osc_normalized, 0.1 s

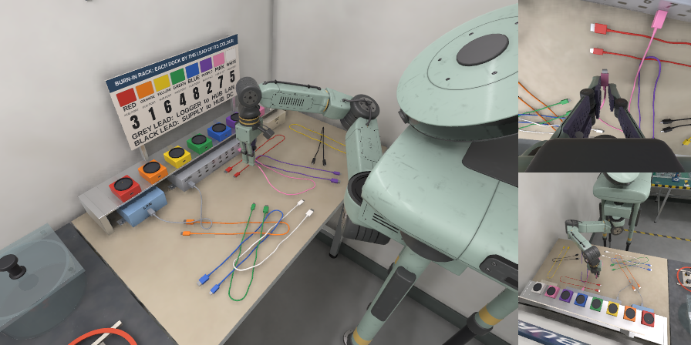R 659 -39 945, 0 1 -100, 16 -99 -1, 11. Base. Camera 123 525 1582, 49 -56 -67, -76 -66 -1

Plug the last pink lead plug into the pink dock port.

[0.007, -0.103, 0.025, 0.002, -0.003, -0.047, 0.90, 0.000, 0.000, 0.000]
